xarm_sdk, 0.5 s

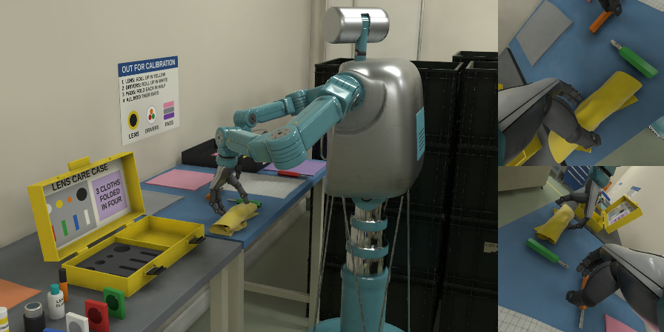R 461 134 893, 0 0 -100, 17 99 0, 44, tips 15 18 124, 21 76 125, 4 76 125. L 356 349 872, -50 -1 -87, -87 0 50, 76, tips 15 -1 124, 21 -92 126, 4 -92 125. Base. Camera -371 1905 1462, 38 -89 -26, -92 -40 1
right.set_servo_cartesian([461.3, 133.5, 892.7, 179.9, -0.2, 170.3])
right.set_gripper_position(387)
right.move_thumb(14.8, 17.5, 123.9)
right.move_index(21.2, 76.2, 125.3)
right.move_middle(3.6, 76.3, 125.5)
left.set_servo_cartesian([356.1, 348.9, 872.3, 149.9, -0.4, -89.9])
left.set_gripper_position(676)
left.move_thumb(14.9, -1.0, 124.4)
left.move_index(21.3, -92.4, 125.5)
left.move_middle(3.8, -92.4, 125.2)
base.move(0.0, 0.0, 0.0)

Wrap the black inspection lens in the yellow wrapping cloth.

right.set_gripper_position(389)
right.move_thumb(14.9, 17.6, 123.9)
right.move_index(21.2, 76.4, 125.2)
right.move_middle(3.7, 75.7, 125.4)
left.set_servo_cartesian([358.0, 348.8, 860.0, 145.5, -0.3, -90.2])
left.set_gripper_position(633)
left.move_thumb(14.9, -3.4, 124.4)
left.move_index(21.3, -90.4, 125.5)
left.move_middle(3.8, -90.0, 125.2)
